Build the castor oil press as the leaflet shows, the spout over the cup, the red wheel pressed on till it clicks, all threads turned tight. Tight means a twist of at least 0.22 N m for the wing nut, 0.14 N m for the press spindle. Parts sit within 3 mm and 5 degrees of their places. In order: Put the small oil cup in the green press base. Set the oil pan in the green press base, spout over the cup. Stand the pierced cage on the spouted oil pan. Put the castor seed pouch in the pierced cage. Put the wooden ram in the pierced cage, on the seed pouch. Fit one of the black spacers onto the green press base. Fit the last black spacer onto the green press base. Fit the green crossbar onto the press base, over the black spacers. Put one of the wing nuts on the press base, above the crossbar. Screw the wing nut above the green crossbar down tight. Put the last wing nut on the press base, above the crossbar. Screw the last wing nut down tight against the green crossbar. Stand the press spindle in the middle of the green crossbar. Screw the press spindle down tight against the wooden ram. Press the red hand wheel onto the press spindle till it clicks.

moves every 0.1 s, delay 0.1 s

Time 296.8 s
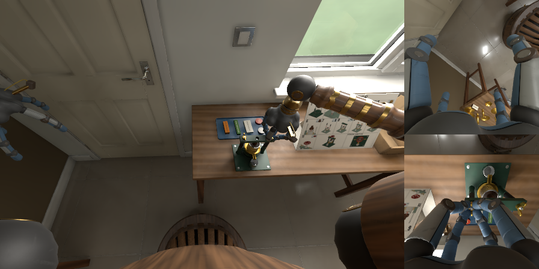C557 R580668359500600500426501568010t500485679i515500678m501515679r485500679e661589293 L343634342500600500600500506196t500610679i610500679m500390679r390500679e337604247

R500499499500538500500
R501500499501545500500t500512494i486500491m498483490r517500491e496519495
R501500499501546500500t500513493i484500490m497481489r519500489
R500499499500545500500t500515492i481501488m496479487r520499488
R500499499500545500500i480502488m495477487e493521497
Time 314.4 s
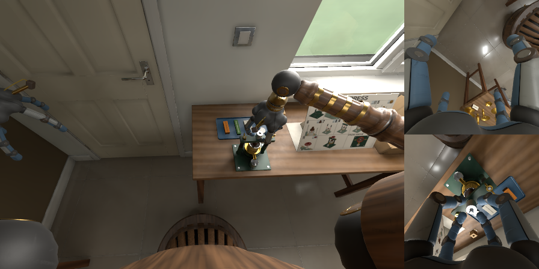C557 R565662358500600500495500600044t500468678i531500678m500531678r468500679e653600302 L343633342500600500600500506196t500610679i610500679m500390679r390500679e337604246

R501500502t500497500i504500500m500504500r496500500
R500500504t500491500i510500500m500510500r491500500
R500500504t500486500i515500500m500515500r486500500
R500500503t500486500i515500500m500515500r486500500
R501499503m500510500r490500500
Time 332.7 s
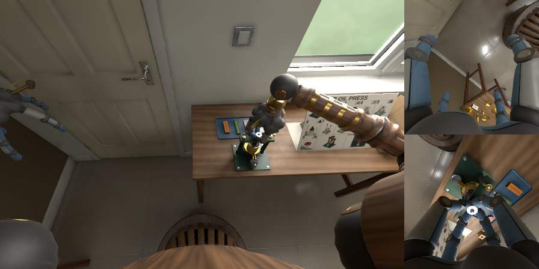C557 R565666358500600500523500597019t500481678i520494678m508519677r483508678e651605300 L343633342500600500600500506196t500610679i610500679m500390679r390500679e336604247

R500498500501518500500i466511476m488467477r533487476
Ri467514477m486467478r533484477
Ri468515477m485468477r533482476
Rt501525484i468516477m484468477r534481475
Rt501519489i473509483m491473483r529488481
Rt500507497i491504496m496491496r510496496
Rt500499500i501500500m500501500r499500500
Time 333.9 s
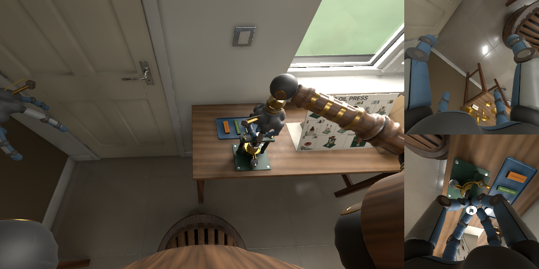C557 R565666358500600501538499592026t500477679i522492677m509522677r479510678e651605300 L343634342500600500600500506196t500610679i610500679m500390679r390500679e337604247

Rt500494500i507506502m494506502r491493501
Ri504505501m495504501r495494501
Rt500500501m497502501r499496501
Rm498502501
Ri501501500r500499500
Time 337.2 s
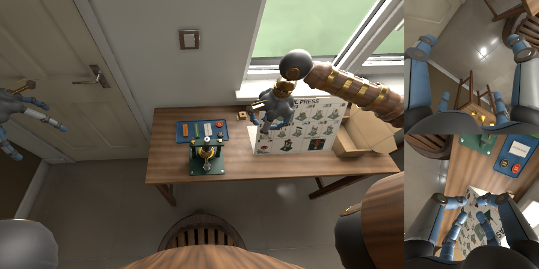C557 R565646358500600501538499592040t500470679i530500678m500530679r470500679e654589306 L343634342500600500600500506196t500610679i610500679m500390679r390500679e336604247

B503437499
B502442499
B502447499
B502454500
R499499499 B502461500
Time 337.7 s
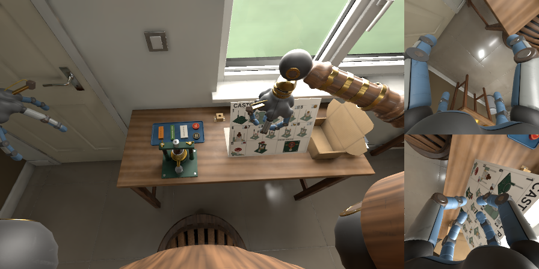C557 R565646358500600501538499592040t500470679i530500678m500530679r470500679e653589305 L343633342500600500600500506196t500610679i610500679m500390679r390500679e336604247

B502470499
B502478499
B501488500
hold
hold
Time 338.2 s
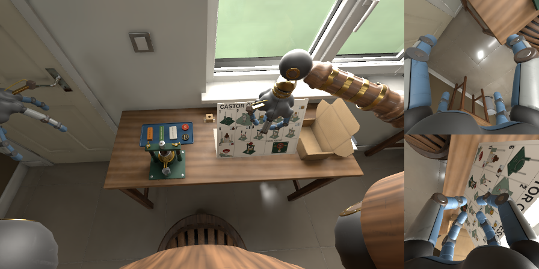C557 R565646358500600501538500592040t500470679i530500678m500530679r470500679e653589305 L342633342500600500600500506196t500610679i610500679m500390679r390500679e335604246

hold
hold
hold
hold
hold
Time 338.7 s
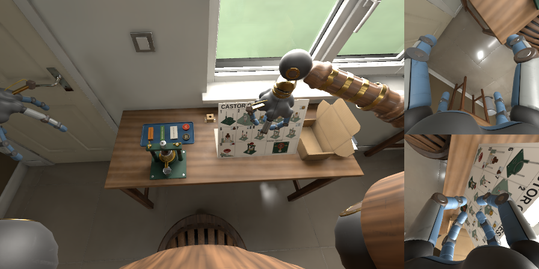C557 R565646358500600501538499592040t500470679i530500678m500530679r470500679e654589305 L343634342500600500600500505196t500610679i610500679m500390679r390500679e337604247

hold
hold
R509492506500496500500t500505500i497500500m500495500r504500500
R519486513501493500500i496500500r505500500
R528484520501490500500
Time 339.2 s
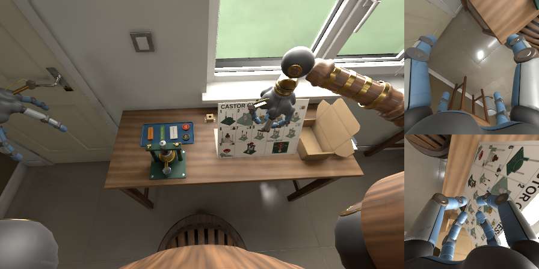C557 R569643361500600501533499594033t500474679i528500679m500526679r473500679e656587304 L343634342500600500600500506196t500610679i610500679m500390679r390500679e337604247

R534486526501488499500t500503499i497500499m500495498r504500499
R538487529501487499500t500501500i498500500m500499500r501500500e507484494
R540488530501487499500t500499500e506483495
R541490531501486499500e504486497
R541490532501486499500t500499500e503489498
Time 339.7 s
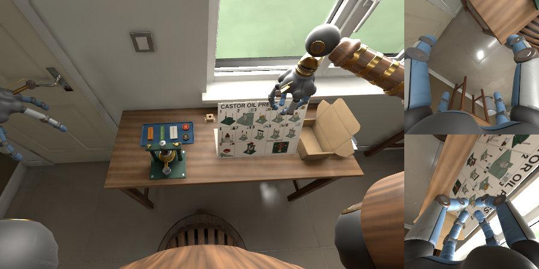C557 R589636378501600502509498600030t500475679i525500678m500524679r475500679e660578300 L343633342500600500600500506196t500610679i610500679m500390679r390500679e337604247

R541490531502486499500e502490499
R541491531502486499500e501489501
R541494531502487499500e499492504
R541497531502487499500e498492506
R541502531502486499500
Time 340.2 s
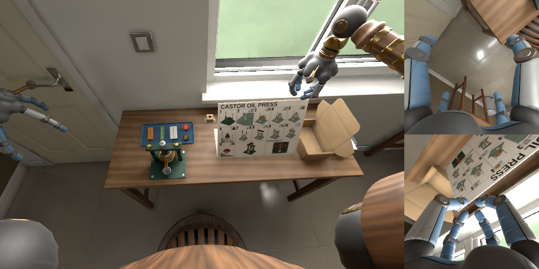C557 R611633396500600504482496598030t500475679i525500678m500524679r475500679e660573301 L343634342500600500600500506196t500610679i610500679m500390679r390500679e336604247

R540507531502486499500
R538515530502486498500
R535523528502486498500e492506513
R531532524502487498500e492510511
R526539520502487499500e491516511
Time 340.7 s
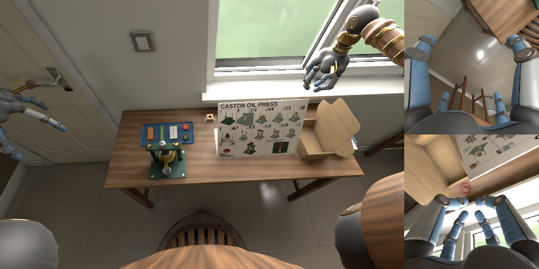C557 R632643412500600505457495590030t500475679i525500678m500524679r475500679e656576306 L343633342500600500600500505196t500610679i610500679m500390679r390500679e336604246

R520544515502486499500e491520509
R516548512502486498500e490522509
R511549509502487498500e490524507
R507549505502487499500e491524504
R503545502502488499500e491523505
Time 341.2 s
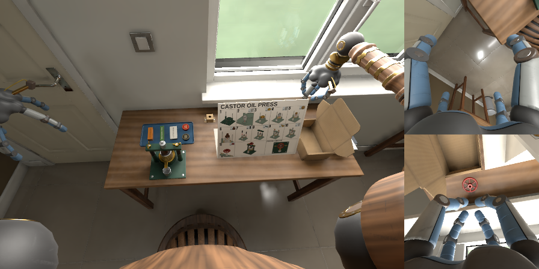C557 R640668418499600507435494576030t500475679i525500678m500524679r475500679e652587310 L343633342500600500600500506196t500610679i610500679m500390679r390500679e336604246

R501540501502490499500e491521504
R499534500501492499500e491517505
R499528499501494499500e493513503
R499521499
R500515499
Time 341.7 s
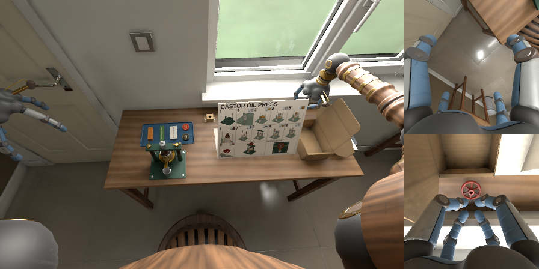C557 R641686419499600508426494566030t500475679i525500678m500524679r475500679e649596310 L343634342500600500600500506196t500610679i610500679m500390679r390500679e336604246

R500507499
hold
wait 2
R500500499
hold
R499500499
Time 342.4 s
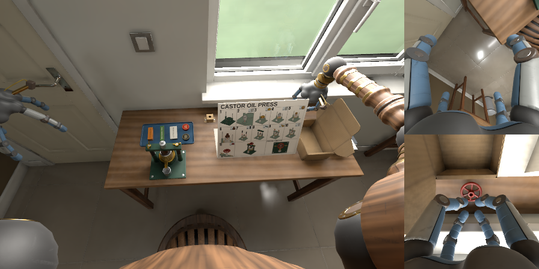C557 R641688419499600509426494567030t500475679i525500678m500524679r475500679e648597311 L343634342500600500600500506196t500610679i610500679m500390679r390500679e336604246

hold
hold
hold
R501508498498500500500
R502518498496500500500
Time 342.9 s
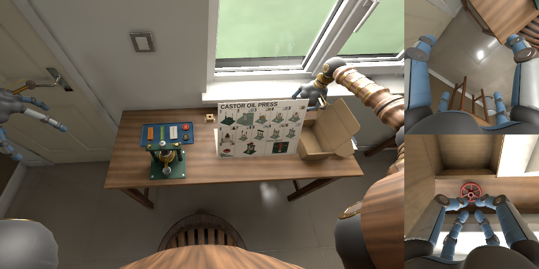C557 R641690419499600508426495567030t500475679i525500678m500524679r475500679e647597311 L343634342500600500600500506196t500610679i610500679m500390679r390500679e336604246

R501523499
R501522499
R500520499
R500520498e492508506
R500516499
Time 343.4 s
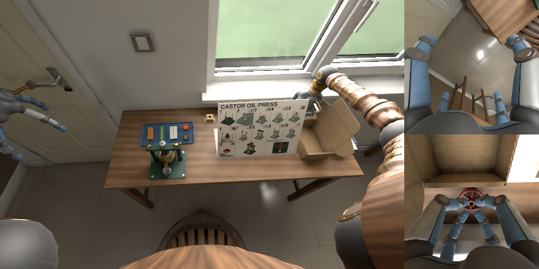C557 R641702419499600505426496567030t500475679i525500678m500524679r475500679e642603314 L343633342500600500600500506196t500610679i610500679m500390679r390500679e336604246

R501512499
R500506499
hold
R500499499
hold
hold
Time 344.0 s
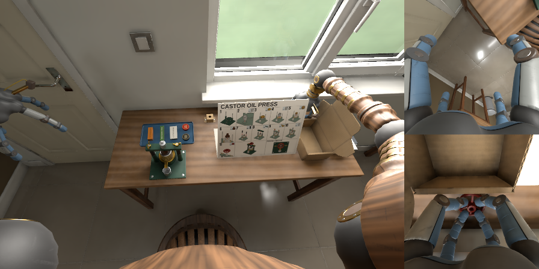C557 R641705419500600505426496567030t500475679i525500678m500524679r475500679e641604315 L343633342500600500600500506196t500610679i610500679m500390679r390500679e336604246

hold
Rt500505500i496500500m500494500r505500500
hold
Rt500505500i496500500m500494499r505500500
Rt500505500i495500500m500494499r505500500
Rt500505500m500499499r501500500
Rt500500499i495500500
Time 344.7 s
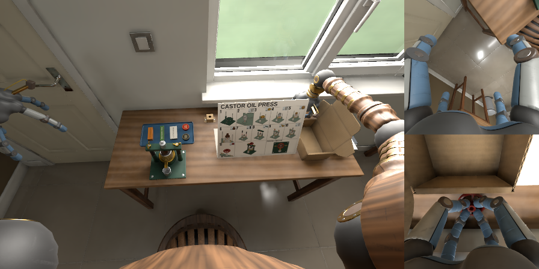C557 R641705419500600505426496567018t500482680i519500679m500520680r480500680e641604315 L343633342500600500600500506196t500610679i610500679m500390679r390500679e336604246

Rt500504498i496500498m500493497r506500497
Rt500509495i488500493m500484492r515500492
Rt500512494i486500491m500481490r519500490
Rm500483491r517500491
hold
Rm499483491
hold
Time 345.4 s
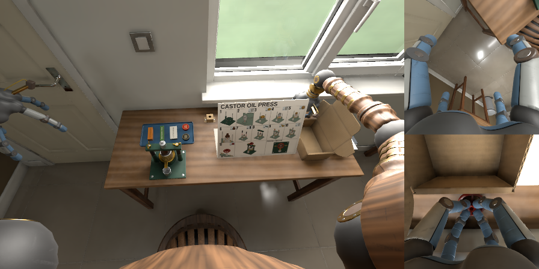C557 R641705419500600505426496567016t500483679i518500678m501518679r482500679e641604315 L343633342500600500600500506196t500610679i610500679m500390679r390500679e336604246

hold
hold
hold
R500498499
R500497499
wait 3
R500487499
R500475499
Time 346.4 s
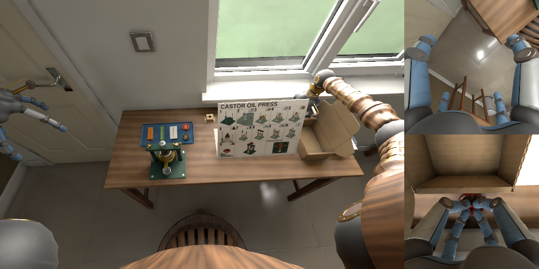C557 R641703418500600505426496567016t500483679i518500678m501518679r482500679e642603314 L343633342500600500600500506196t500610679i610500679m500390679r390500679e336604246

R500463499i485500491m498482490r517501491
R500454499t500512493i484500490m498481489r518501490e511477499
R500448499t500514493i482500490m498479488r520501489e511473500
R499445499t500515491i480500488m498477486r522501487e510472499
R496444498e509473499
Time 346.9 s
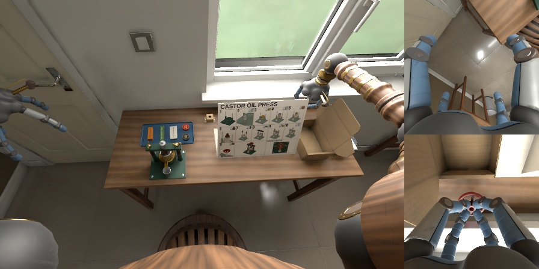C557 R641679419500600506426496567015t500483679i518500678m500518679r482500679e649592311 L343634342500600500600500506196t500610679i610500679m500390679r390500679e336604246

R492444496e508473500
R487447494
R481449492
R474453489
R468456487e503479502
